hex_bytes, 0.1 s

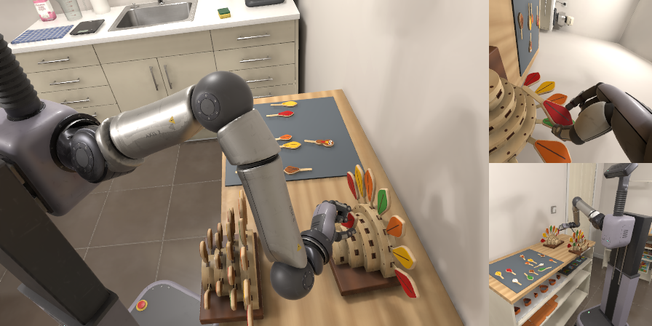R 152 545 411, 80 51 31, -5 -46 89, 19, tips 13 17 104, 13 59 105, 5 37 53, -9 37 47. Base. Camera 712, -7 67 74, 99 11 0

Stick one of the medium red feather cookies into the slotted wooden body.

78D75683C7C3780815F25800800800800800800800800800800800800800800800
